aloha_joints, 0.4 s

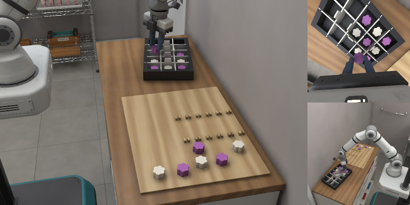R joints -15 37 101 8 44 -27, 573 156 113, -7 9 -99, 58 -81 -11, 31. Torso joints 544. Base. Camera 325 -1080 723, 15 80 -57, 98 -19 -1
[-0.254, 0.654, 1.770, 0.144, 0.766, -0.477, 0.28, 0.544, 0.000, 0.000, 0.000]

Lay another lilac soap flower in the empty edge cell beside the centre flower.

[-0.357, 0.715, 1.690, 0.169, 0.772, -0.356, 0.24, 0.544, 0.000, 0.000, 0.000]
